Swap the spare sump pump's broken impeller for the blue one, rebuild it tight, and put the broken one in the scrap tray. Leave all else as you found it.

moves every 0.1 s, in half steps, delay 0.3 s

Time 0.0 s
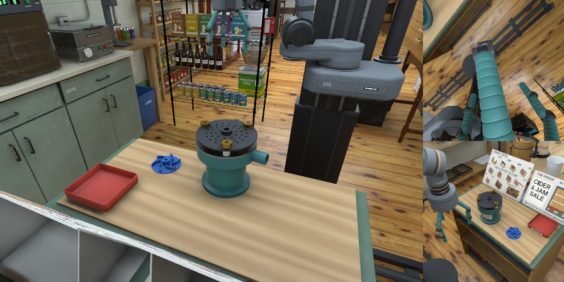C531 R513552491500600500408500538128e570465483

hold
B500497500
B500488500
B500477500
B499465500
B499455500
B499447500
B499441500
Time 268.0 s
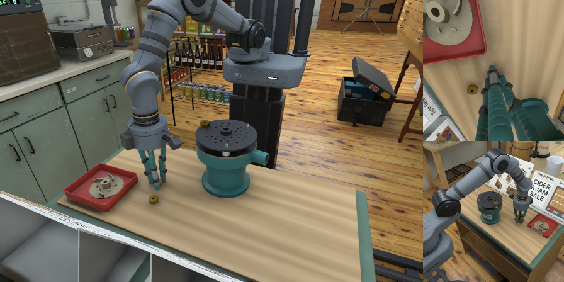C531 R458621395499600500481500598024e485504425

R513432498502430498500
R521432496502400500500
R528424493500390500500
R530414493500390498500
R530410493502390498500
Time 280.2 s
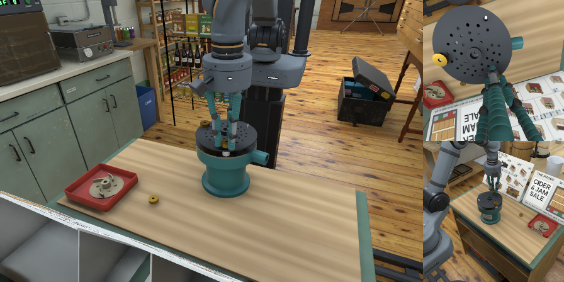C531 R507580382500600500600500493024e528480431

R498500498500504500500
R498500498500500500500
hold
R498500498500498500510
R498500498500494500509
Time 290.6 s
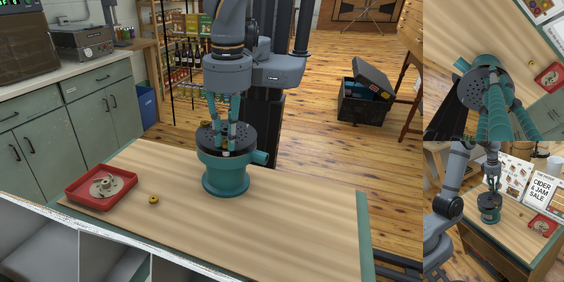C531 R508580382500600500438500421024e517479433

R498500500500620500500
R498500500500618500500
R498500500500618500500
R498500500500620500500
R498500500500620500500
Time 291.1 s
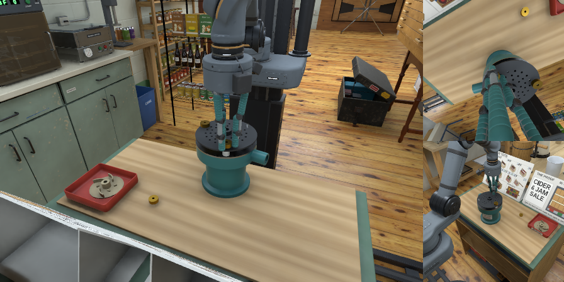C531 R508580382500600500402500521024e520478433

R498500500500618498500
R498500500500618498500
R498500500500620500500
R500500500500620500500
R500500500500620500500
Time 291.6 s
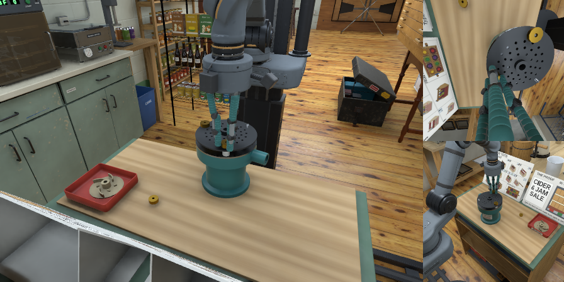C531 R507580382500600500475500597024e523478432

R500500500500622500500
R500500500500624500500
R500500500500624500500
R500500500500626500500
R498500498500628500500
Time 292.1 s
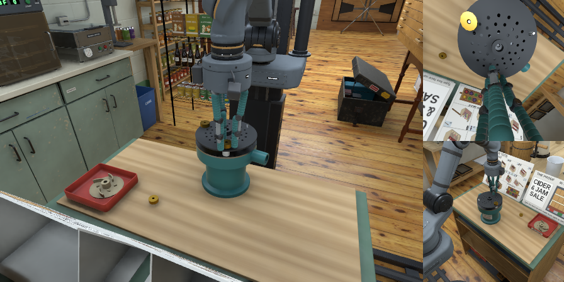C531 R507580382500600500574500567024e526479431

R496500497502618498500
R498500502500578498500
R500500500498534500500
R500500498
R500500498500504502500
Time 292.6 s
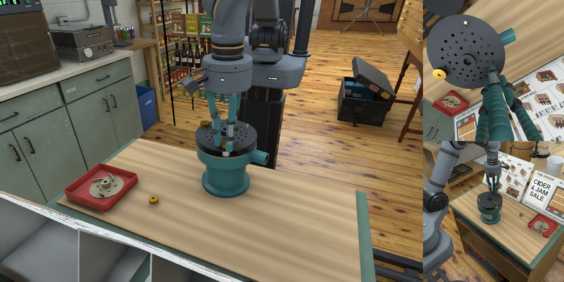C531 R507580382500600501594500467025e528481431

hold
hold
R498500498500502502513
hold
hold
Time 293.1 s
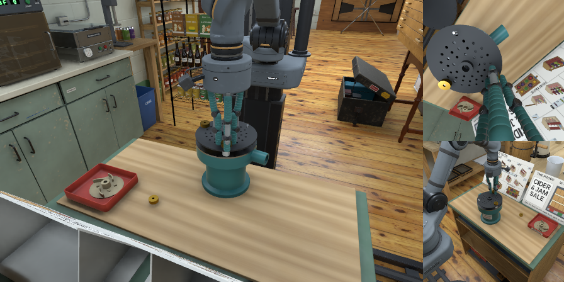C531 R507580382501600500588500453024e529481431

R502500500
R502496502
R500480500
R496464499500492500500
R470462499500456500500
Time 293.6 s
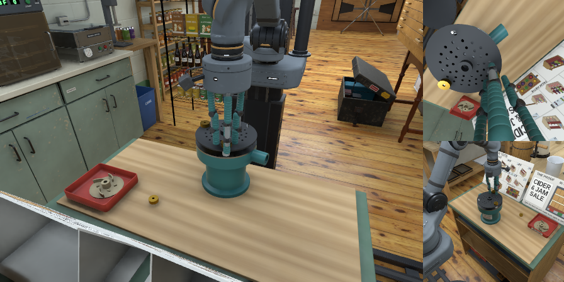C531 R507580382500600500588500452037e529481431

R438468495500418500500
R406482492500400498500
R384498490500398498500
R378518491500396500500
R386536492500396500500
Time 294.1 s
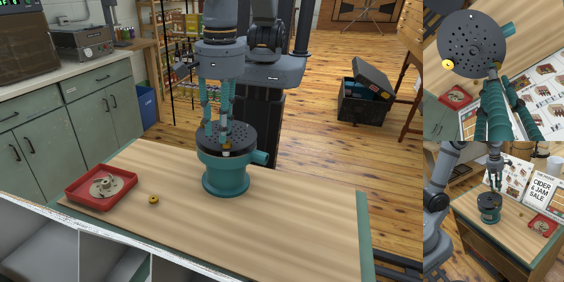C531 R501572381499600500598501482037e525479432

R406564494498396500500
R424592493498398500500
R440608494498398502500
R452612494496396501500
R464606496496396501500
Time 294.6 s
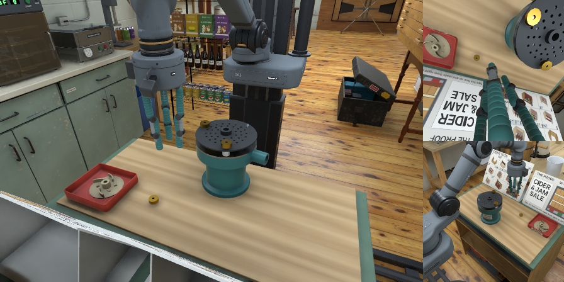C531 R472579380501600501571499570037e501489427

R470594497498396502500
R484570497498396500500
R494548497498404500500
R500524498496440501500
R502508500498478502500
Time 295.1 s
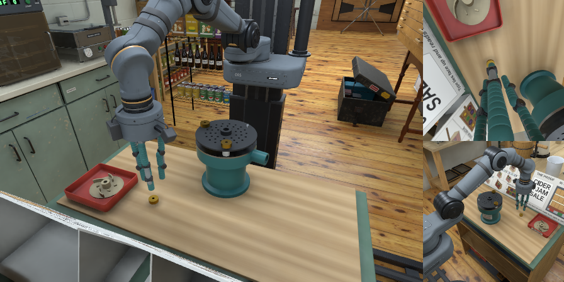C531 R459607379500600501483499598037e488505421

hold
R500500498
hold
hold
R500516500
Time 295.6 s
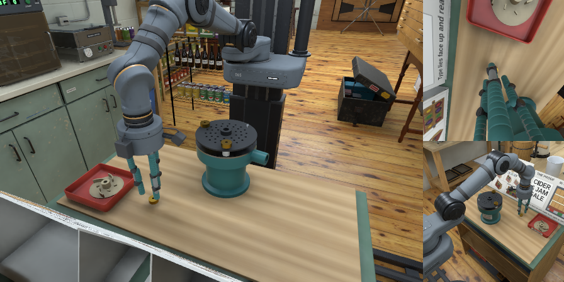C531 R459614378500600500440500580037e486508420

R498530500
R498534500
R498528500
R502520500
R500512500
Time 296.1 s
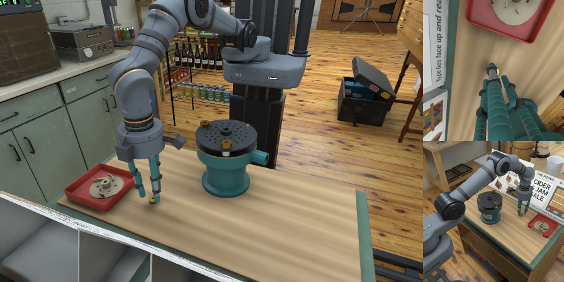C531 R458617378500600500440500580037e485511419

R500506500
hold
R500500500
hold
R500500500500500500480
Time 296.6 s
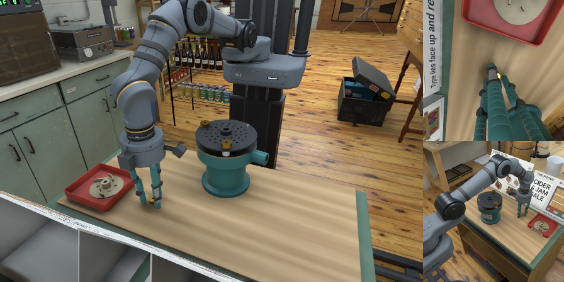C531 R458622378500600500440500580037e485514419

hold
R500500500
hold
hold
hold
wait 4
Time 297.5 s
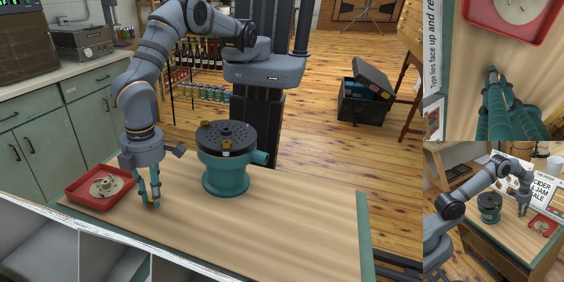C531 R458622378500600500440500580025e485514419

R500498500500500500490
R500488500
R500474500500492500500
R502446502500456500500
R506418503500416500500
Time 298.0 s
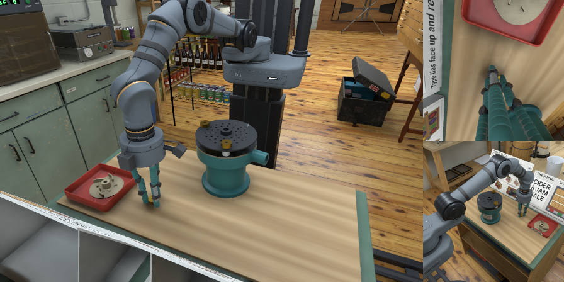C531 R458622378500600500440500580024e485514419

R519394507500398498500
R530384513502394498500
R537382519502392500500
R543384520502392500500
R551386523504394499500
